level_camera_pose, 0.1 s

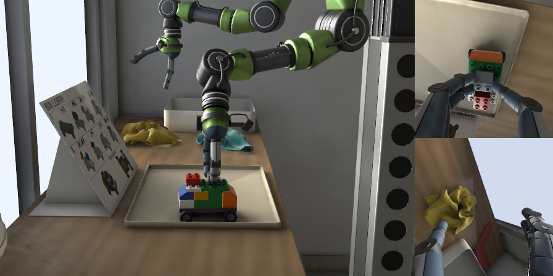R -200 199 1972, -58 81 6, -77 -57 27, 126, tips 0 -75 146, 12 74 147, -12 74 147. L 15 346 1193, -3 100 6, 7 6 -100, 25, tips 0 20 144, 12 -21 147, -12 -21 146. Base. Camera 453, 0 22 98, 100 -1 0
R450550743442581506423443527126t500500500i500500500m500500500 L504587548497600506507506400025t500500500i500500500m500500500 B500500500

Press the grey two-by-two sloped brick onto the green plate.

L504588548497600506507506400010t500472487i500527489m500528488
